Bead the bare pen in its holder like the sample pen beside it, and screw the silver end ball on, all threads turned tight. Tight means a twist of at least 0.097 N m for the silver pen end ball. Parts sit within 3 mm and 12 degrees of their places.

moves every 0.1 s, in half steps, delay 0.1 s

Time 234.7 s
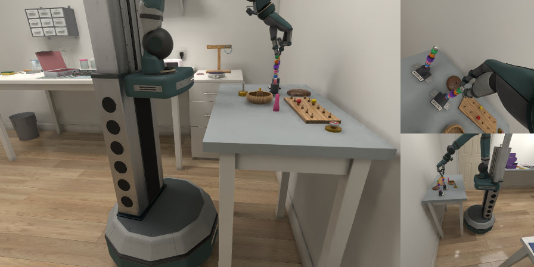C523 R576516488500600500600500500000t506540625i525555626m506544575e470421484

Rt506503499i497497498
Rt507503499i496497498
Rt508503498i496497498
Rt508504498i495496498
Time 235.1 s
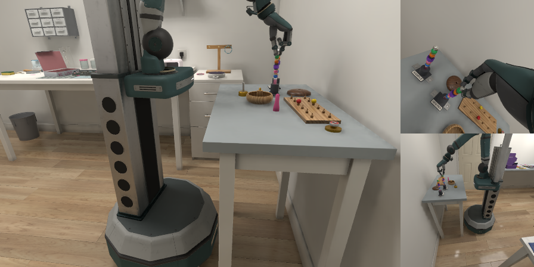C523 R576516488500600500600500500000t508537625i522557626m506544575e470421484

Rt508505498i496495498
hold
Rt503498500i498502500
Rt503495501i499505501
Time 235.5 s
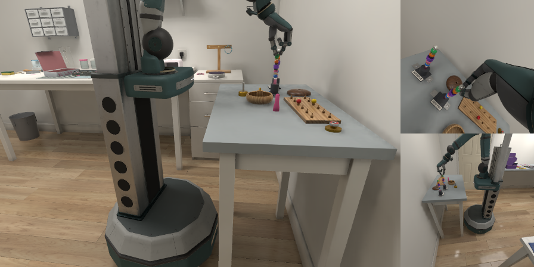C523 R576516488500600500600500500000t513537624i516557626m506544575e470421484

Rt503493500i499507500
Rt500495500i500505500
Rt494498500i505502500
Rt489502500i510498500
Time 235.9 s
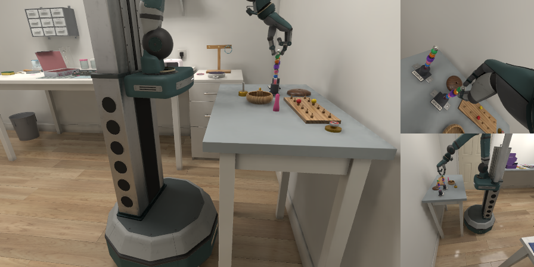C523 R576516488500600500600500500008t515531625i516563626m506544575e470421484

Rt488506500i511495500
Rt492507500i507494500
Rt499507500i501493500
Rt505508499i497492499
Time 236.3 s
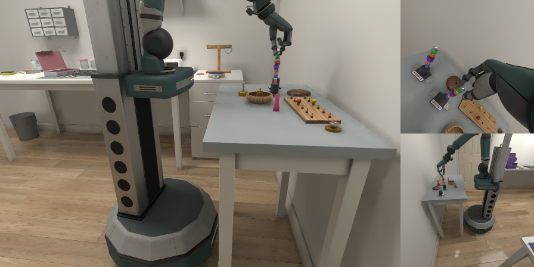C523 R576516488500600500600500500001t502535625i527559626m506544575e470421484

Rt507508499i496492498
Rt506504500i497496499
Ri497497499
Rt506502500i497497499
